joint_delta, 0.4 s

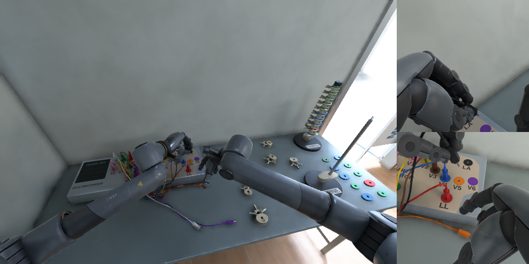R joints 41 42 -52 110 49 -68 72, 551 -8 134, -28 40 -87, 96 7 -28, 61, tips 17 -6 124, 28 99 125, 6 43 74, -13 40 66. L joints 27 43 -43 111 11 -42 65, 632 59 198, 33 -41 -85, -91 11 -41, 2, tips 17 -38 122, 25 -58 125, 6 -54 123, -14 -43 56. Torso joints 619. Base. Camera 137 3 667, 79 2 -61, 3 -100 0

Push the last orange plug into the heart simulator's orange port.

R526494438514403446506510t501493498i500507498m500501499r500500500 L672439441369572306469498t504471486i498519492m500512493r500500500 B500500500
